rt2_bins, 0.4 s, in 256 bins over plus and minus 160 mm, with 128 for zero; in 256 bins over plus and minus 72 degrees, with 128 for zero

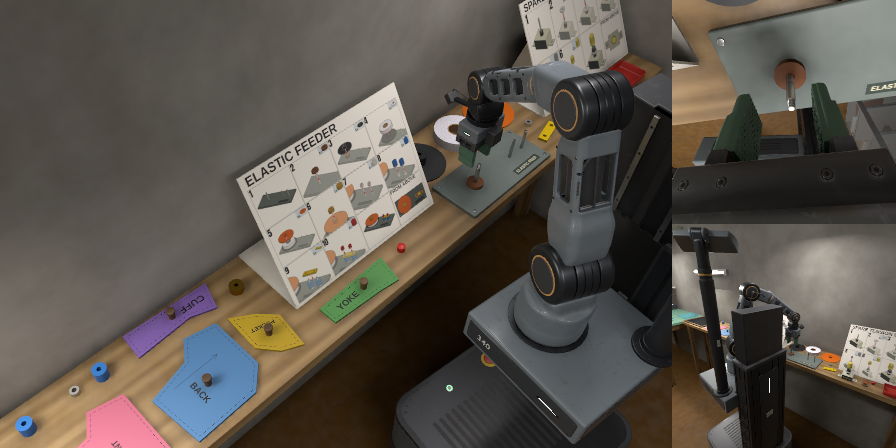R -66 -367 903, 0 0 -100, -99 -14 0, 47. Base. Camera 826 333 1906, -39 -53 -75, -81 58 0

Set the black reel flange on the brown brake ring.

0 150 69 116 128 128 128 115 128 128 128
